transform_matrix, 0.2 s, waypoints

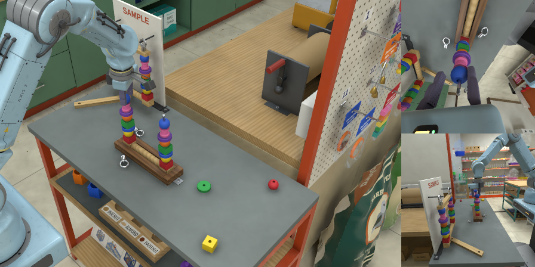R 549 94 207, -1 3 -100, -87 -50 0, 44. Camera -66 -765 963, 57 51 -65, 68 -73 2
matrix: 0.495 -0.869 -0.015 0.549 -0.868 -0.496 0.029 0.094 -0.033 -0.002 -0.999 0.207; gripper: 0.044

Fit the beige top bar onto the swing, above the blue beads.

matrix: 0.495 -0.869 -0.013 0.541 -0.868 -0.496 0.029 0.099 -0.032 -0.003 -0.999 0.229
